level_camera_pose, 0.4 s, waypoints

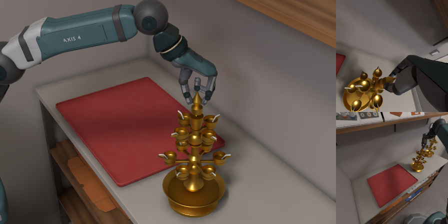R 71 608 976, -3 100 -3, 100 3 -1, 9, tips 16 30 124, 15 63 125, 7 45 63. Base. Camera 930, 0 55 83, 100 0 0
R518652494497600497600503499009t500500500i500500500m500500500 B500500500

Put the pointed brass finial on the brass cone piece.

R518653494497600498600503499010t500498500i500502500m500499501
